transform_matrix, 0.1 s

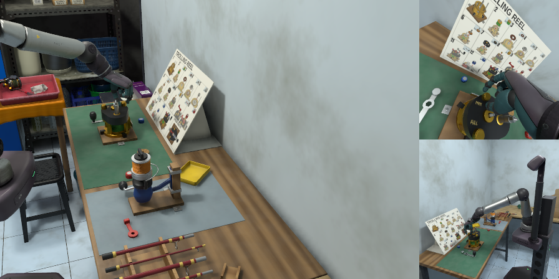R 395 462 128, 0 0 -100, 99 15 0, 7, tips 3 31 124, 27 63 125, 6 44 70, -10 41 63, -21 40 57. Base. Camera 639 -1053 794, 5 88 -48, 100 -5 3
matrix: -0.154 0.988 0.003 0.395 0.988 0.154 -0.004 0.462 -0.004 0.003 -1.000 0.128; gripper: 0.007; thumb: 0.003 0.031 0.124; index: 0.027 0.063 0.125; middle: 0.006 0.044 0.070; ring: -0.010 0.041 0.063; little: -0.021 0.040 0.057
base: 0.000 0.000 0.000

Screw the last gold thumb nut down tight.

gripper: 0.000; thumb: 0.006 0.041 0.124; index: 0.026 0.053 0.124; middle: 0.006 0.043 0.070
